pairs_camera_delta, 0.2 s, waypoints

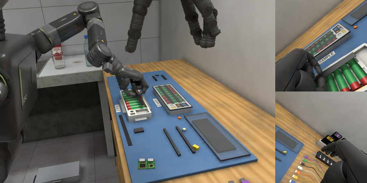R 47 -80 339, 5 91 41, 98 -13 17, 96, tips 15 -12 123, 21 106 124, 4 106 125, -13 107 122, -28 104 102. L 0 19 846, 19 89 40, -96 26 -11, 1, tips 17 -34 106, 18 -57 108, 7 -44 68, -10 -41 61, -21 -40 55. Base. Camera 407, -5 -91 -41

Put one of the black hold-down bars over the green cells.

R: position x=+0 y=-1 z=+1 rotation rx=-0.1 ry=+0.0 rz=-0.1 | L: position x=-1 y=+4 z=+3 rotation rx=-1.7 ry=+1.5 rz=+0.4 grip=-1 thumb thumb_x=+0 thumb_y=-2 thumb_z=-1 index index_x=+0 index_y=+2 index_z=-1 middle middle_x=+0 middle_y=+0 middle_z=+1 ring ring_x=+0 ring_y=+1 ring_z=+1 little little_x=+0 little_y=+0 little_z=+0 | base forward=+0 left=+1 turn_left=+0.0
